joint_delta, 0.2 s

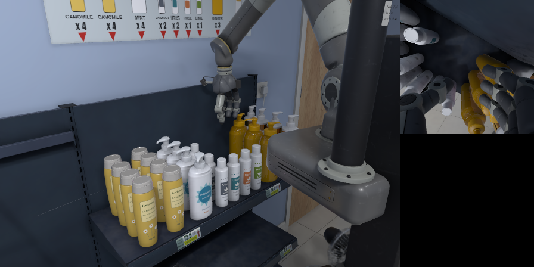R joints 12 32 20 101 -34 55 53, 629 14 277, 6 -6 -100, 64 -77 8, 49, tips 0 -37 176, 30 35 178, 0 35 178, -30 35 178. Torso joints 892. Base. Camera -368 568 601, 86 -38 -33, -41 -91 -3

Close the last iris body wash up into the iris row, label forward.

R506513548517478475371501t500500500i500500500m500500500r500500500 B500500500
